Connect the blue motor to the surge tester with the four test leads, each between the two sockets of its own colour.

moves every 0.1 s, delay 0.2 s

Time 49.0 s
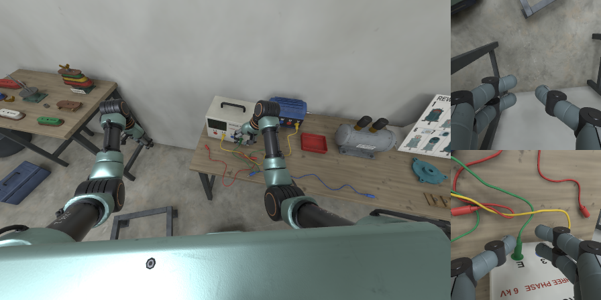C557 R518654359471595509406470513021t500480645i512518646m488518646e540617276 L397658360501600503407500537020t500519645i512482646m488482646e410608280

R507500497495516500500 L525499503500490500500
R511500495493524498500 L540499506500485500500
R514500494492528497500 L550499508500482501500
R514500493491530496500 L555499510500481501500
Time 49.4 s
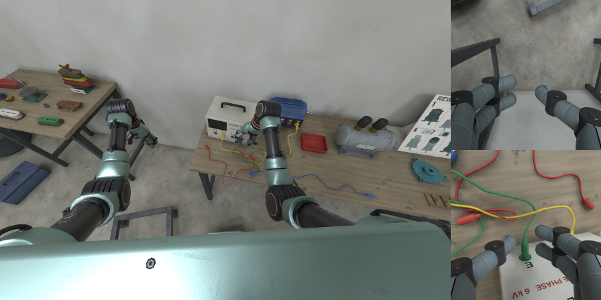C557 R520655358472596508409471531021t500480645i512518646m488518646e542618276 L405659361501600503404501526020t500519645i512482646m488482646e414609280

R515500493491530495500 L557500510500480500500
R515500494492530495500 L555500510501480500500
R515500494492531494500 L556500510501480500500
R514501494493530493500 L555500509500481500500
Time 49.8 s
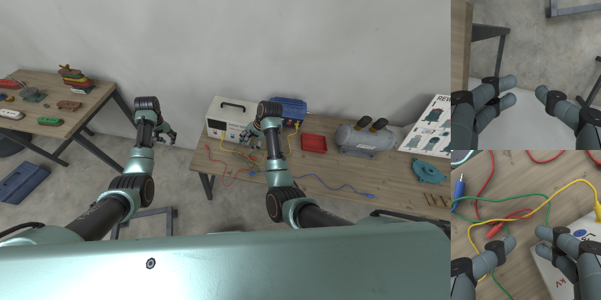C557 R526655356481598506431483570021t500480645i512518646m488518646e541618275 L428659365500600503400500497020t500519645i512482646m488482646e430610284

R514502493494530492500 L556500510500481500500
R514504493495530492500 L554500510500481500500
R512509494495530493500 L550502509500481500500
R510514495496528495500 L543504507500482500500
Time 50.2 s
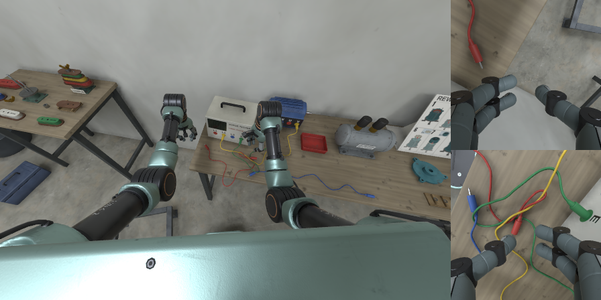C557 R532656353494600502469496595021t500480645i512518646m488518646e541618275 L452659370499600503405500469020t500519645i512482646m488482646e446606288

R508512497499522495500 L531505504501486500500
R505508497502514495500 L518503502501491499500
R501503498502507497500 L507501500500496499500
R499500498501502499500
